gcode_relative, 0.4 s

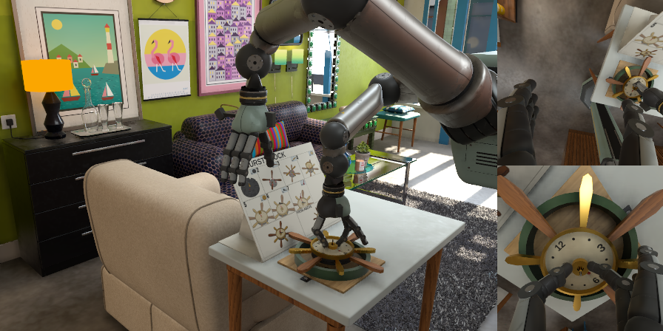R 427 62 69, -3 -3 -100, -66 -75 4, 21, tips 0 -21 144, 23 90 139, 0 18 146, -23 89 140. L 478 365 351, 0 0 -100, 9 -100 0, 126, tips 0 76 145, 23 -74 147, 0 -74 147, -23 -74 147. Base. Camera -109 1091 640, 61 -74 -29, -77 -64 1

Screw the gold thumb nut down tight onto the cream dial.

T1 G91 G1 X0.0 Y0.4 Z0.0 A0.0 B-0.3 C-47.0 S6.4
T1 M100 (index) 0.0 -6.6 3.9
T1 M100 (ring) 0.0 -7.0 4.1
